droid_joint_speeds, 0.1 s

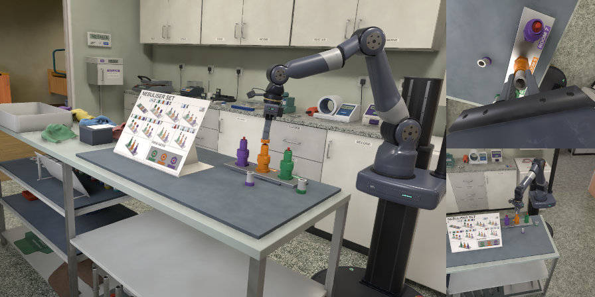R joints 43 36 72 -1 67 13, 440 -360 165, 6 -8 -99, -83 -56 0, 23. Torso joints 499. Base. Camera 1486 324 421, -74 -63 -25, -66 75 6

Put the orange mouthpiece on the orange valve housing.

[-0.01, 0.04, 0.01, -0.03, -0.02, 0.33, 0.82, 0.000, 0.000, 0.000, 0.00]
